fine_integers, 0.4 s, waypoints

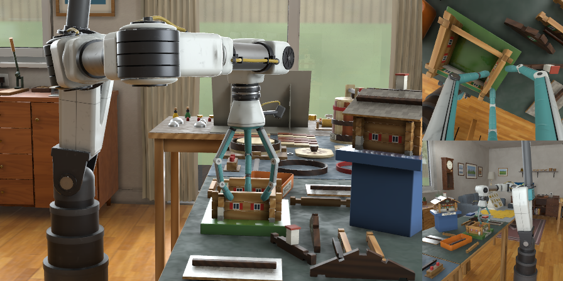R 434 -204 82, 3 1 -100, -5 -100 -2, 51, tips 0 -15 200, 35 20 200, -35 20 199. Base. Camera 432 -1606 425, -5 99 -16, 100 6 1
43373,-20375,8169,-31253,771,-452,5125,0,-1531,19960,3511,2042,19967,-3479,2003,19940,0,0,0

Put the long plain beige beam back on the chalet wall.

46875,-22470,11527,-31070,3650,-325,5095,0,-1530,19956,3536,2005,19964,-3510,2079,19920,1,12,0
